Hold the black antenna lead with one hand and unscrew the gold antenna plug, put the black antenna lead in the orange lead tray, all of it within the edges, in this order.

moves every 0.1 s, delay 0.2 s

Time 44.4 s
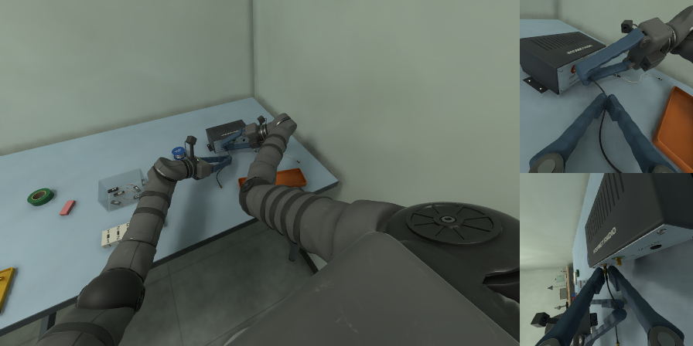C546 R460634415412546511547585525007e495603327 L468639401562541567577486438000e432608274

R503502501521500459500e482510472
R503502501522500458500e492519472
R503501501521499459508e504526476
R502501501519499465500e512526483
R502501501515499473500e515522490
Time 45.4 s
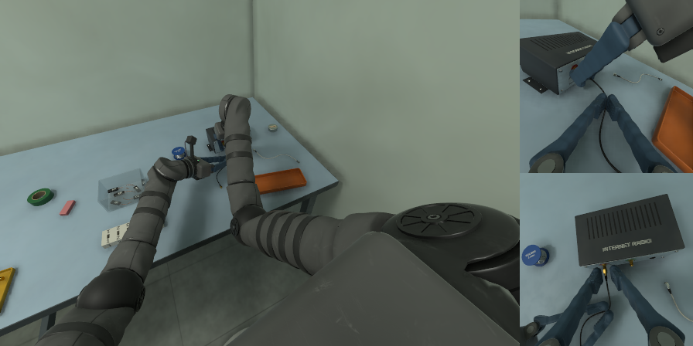C546 R462635416472587542589506546015e495614315 L468639401562541567577486438000e432608274

R498499499483500533500e508494515
R497498499480500539500e508491518
R498497499479500542500e508490519
R498497499479500542500e505486519
R498497499480500542491e501482520
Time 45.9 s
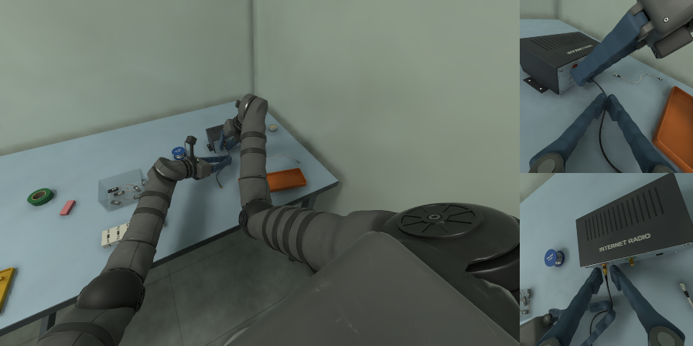C546 R461635416442577526579546540015e499612321 L468639401562541567577486438000e432608274

R497497499483500536500e499481518
R498497499486500529500e500483516
R499499499492500517500
hold
R500500500
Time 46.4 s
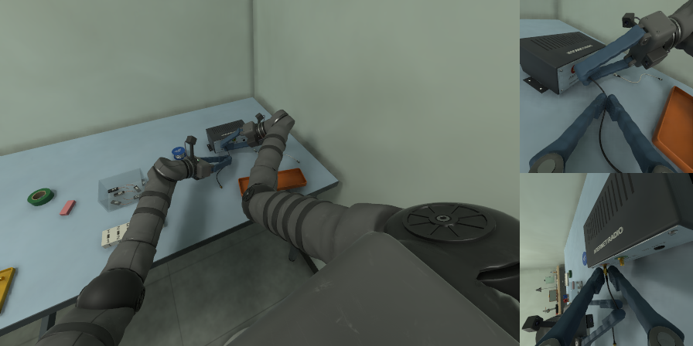C546 R460634415410543510544587523008e500606328 L468639401562541567577486438000e432608274

R500500500499500500500
hold
hold
hold
hold
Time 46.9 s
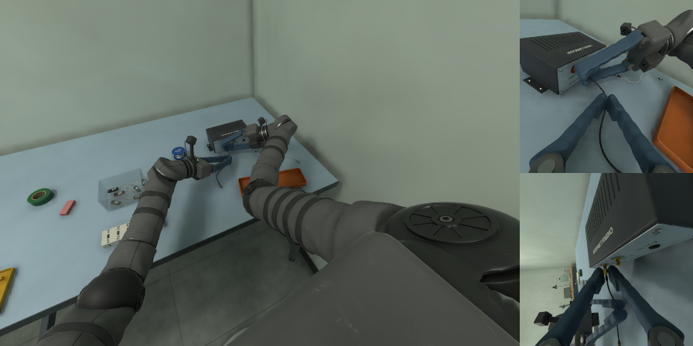C546 R460634415409539509540589520008e500605328 L468639401562541567577486438000e432608274

R501500500504500494500e492497497
R501501500507500486500
R502502500513500475500
R502502501517500467500
R503502501520500462500
R503501501521500460500e480507473
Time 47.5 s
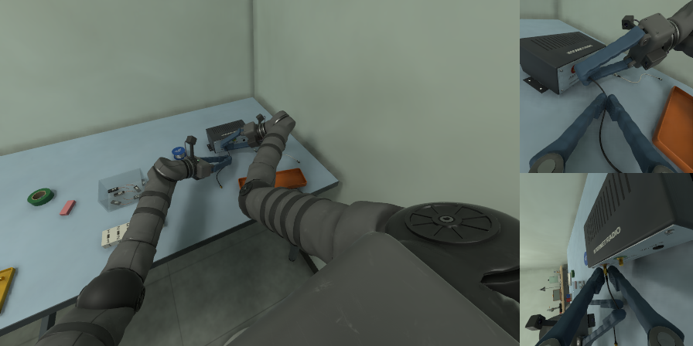C546 R460634415417553513555579528008e495605325 L468639401562541567577486438000e432608274

R504501501521500459500e492516474
R503500501521499460507e505524479
R503500501518499465500e513525485
R502500501514499473500e516522492
R501500501509499484500e516515498
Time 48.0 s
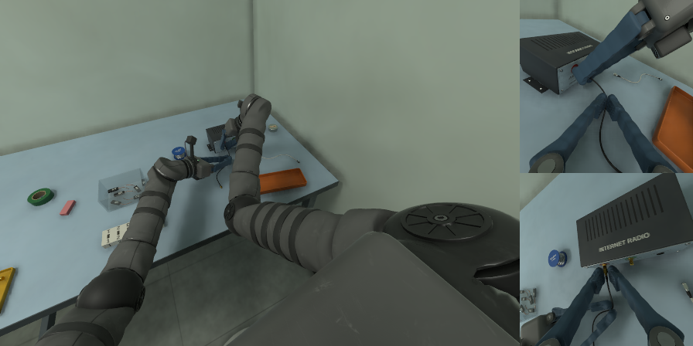C546 R461635416457584534586527543007e491610315 L468639401562541567577486438000e432608274

R500501500504499494500e514510502
R499500500498499504500e511505505
R499500499493500513500
R498499499488500524500
R498499499483500533500
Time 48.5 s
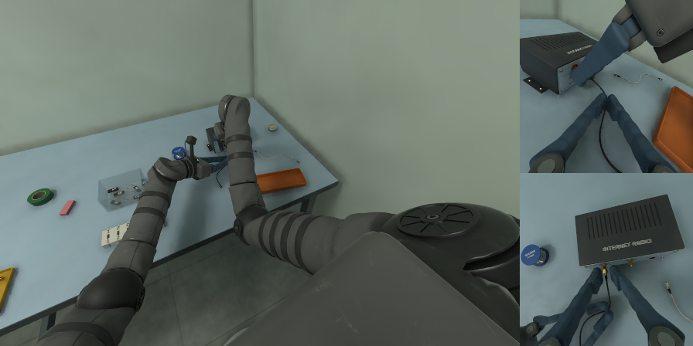C546 R462635416471586541589509545015e496614316 L468639401562541567577486438000e432608274

R498499499481500539500
R498498499479500542500e509491519
R498497499479500543500e503485519
R498497499479500542492e499479520
R497497499483500536500e498479519
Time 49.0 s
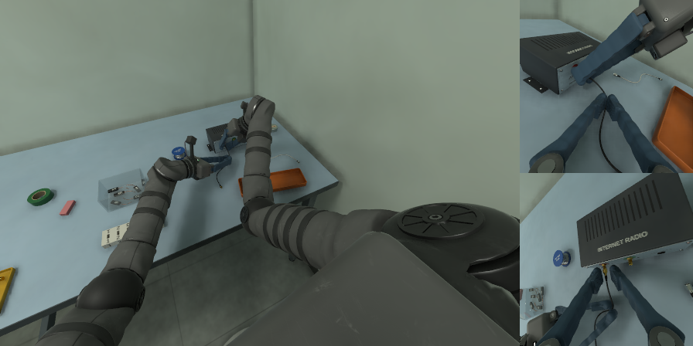C546 R461635416433571522573557537015e499611322 L468639401562541567577486438000e432608274

R497497499486500528500e499482516
R498497499492500517500e499487511
R499498499e496490506
R500500500502500496500e490491500
R501501500506500487500
